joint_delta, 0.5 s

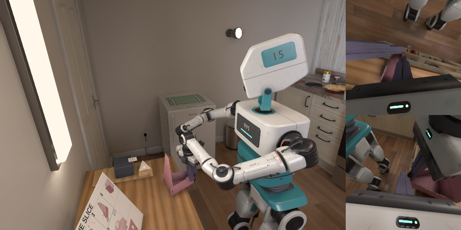R joints 29 63 -40 114 -75 71 -66, 357 -158 62, -10 70 -71, 99 15 0, 0. L joints 68 -11 -76 73 -115 100 -74, 393 -127 43, -3 0 -100, -44 90 2, 1. Torso joints 384. Base. Camera 659 836 846, -18 -91 -38, -98 21 -6

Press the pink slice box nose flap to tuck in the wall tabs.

R519478495475493514501501 L500500500500501501500499 B500500500
